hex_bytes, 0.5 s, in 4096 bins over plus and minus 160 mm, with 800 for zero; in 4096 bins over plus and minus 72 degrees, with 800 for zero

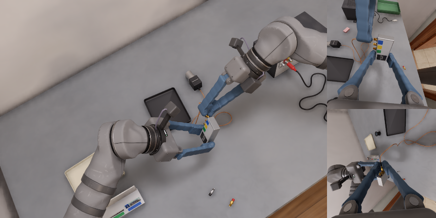R 0 786 464, -70 66 -28, 61 75 24, 6. L -14 828 403, 70 66 29, 38 0 -93, 37. Camera 967, -12 85 51, 99 14 0

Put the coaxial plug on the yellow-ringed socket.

7EE7FE806800800800F7D800800800800800800D64
